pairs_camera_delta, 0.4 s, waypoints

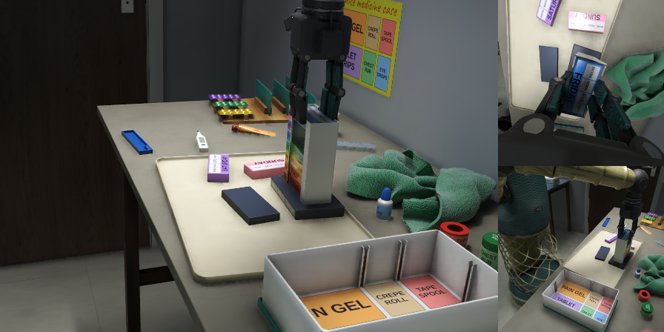R 104 -92 947, -5 93 36, 97 -5 25, 39. Camera 419, 5 -93 -36

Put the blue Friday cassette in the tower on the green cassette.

position x=-2 y=+34 z=+14 rotation rx=+0.0 ry=+0.4 rz=+0.2 grip=-2
